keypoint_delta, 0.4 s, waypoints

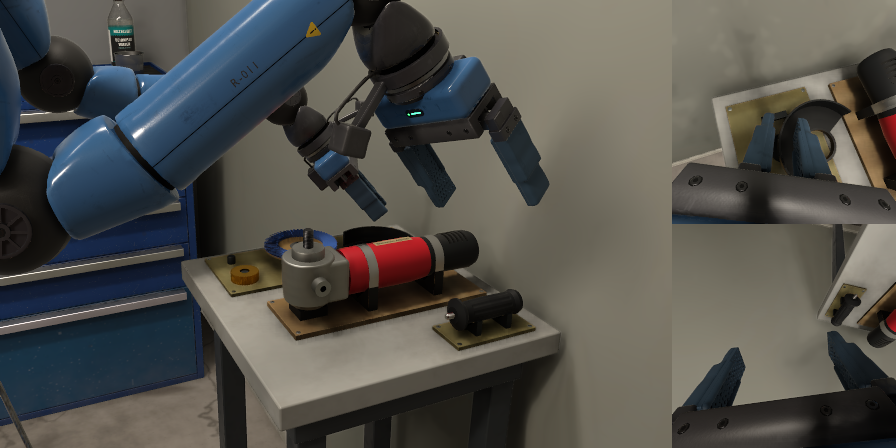R 140 202 617, 55 82 17, -65 28 71, 94. L 70 381 1057, 66 75 0, -1 0 -100, 24. Base. Camera 449, 1 36 93, 100 -2 0

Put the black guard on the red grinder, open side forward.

L499530500 B500500500
